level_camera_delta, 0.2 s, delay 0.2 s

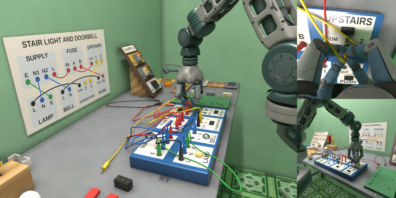R 152 322 843, 0 100 0, 90 0 43, 4, tips 0 -13 153, 12 0 153, 0 10 153, -11 0 153. Base. Camera 396, -2 33 94, 100 5 0

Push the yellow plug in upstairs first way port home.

R500515500500500500496t500527481i461500465m500463466r539500464 B500500500
